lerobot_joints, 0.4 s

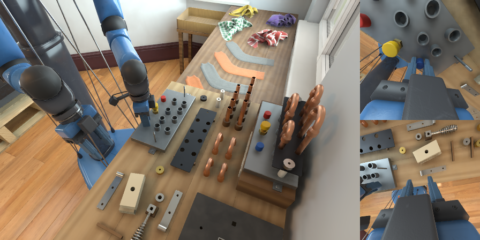R joints 16 -17 131 6 -93 -14, 387 -280 148, 37 0 -93, 0 -100 0, 40. L joints -43 10 87 0 -96 74, 387 -69 41, 1 0 -100, 51 -86 0, 21. Torso joints 792. Base. Camera 736 -473 628, -30 59 -75, 91 42 -3
{"right_j1.pos": 16.0, "right_j2.pos": -17.2, "right_j3.pos": 131.4, "right_j4.pos": 5.7, "right_j5.pos": -93.0, "right_j6.pos": -14.4, "right_grip.pos": 43, "left_j1.pos": -43.1, "left_j2.pos": 9.7, "left_j3.pos": 86.8, "left_j4.pos": -0.4, "left_j5.pos": -96.2, "left_j6.pos": 73.7, "left_grip.pos": 22, "t1.pos": 792.5, "forward.pos": 0.0, "left.pos": 0.0, "turn_left.pos": 0.0}

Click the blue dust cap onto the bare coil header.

{"right_j1.pos": 16.0, "right_j2.pos": -17.3, "right_j3.pos": 131.5, "right_j4.pos": 5.7, "right_j5.pos": -92.9, "right_j6.pos": -14.4, "right_grip.pos": 43, "left_j1.pos": -43.2, "left_j2.pos": 9.7, "left_j3.pos": 87.3, "left_j4.pos": -0.4, "left_j5.pos": -96.7, "left_j6.pos": 73.3, "left_grip.pos": 36, "t1.pos": 792.8, "forward.pos": -0.1, "left.pos": -0.1, "turn_left.pos": 0.0}
